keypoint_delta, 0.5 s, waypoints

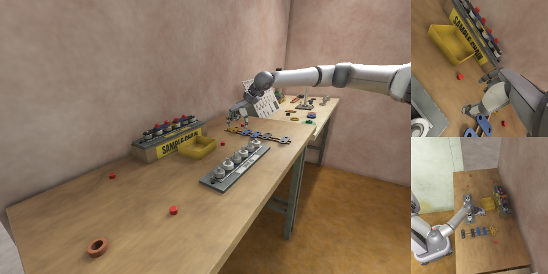R 118 254 741, 0 100 -1, -87 1 49, 41, tips 12 2 104, 13 76 105, 6 36 62, -8 34 55. Base. Camera 340, -2 38 93, 100 6 0

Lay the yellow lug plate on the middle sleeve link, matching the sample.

R503515631500500495498499509t500500500i500500500m500500499r500500500 B500500500
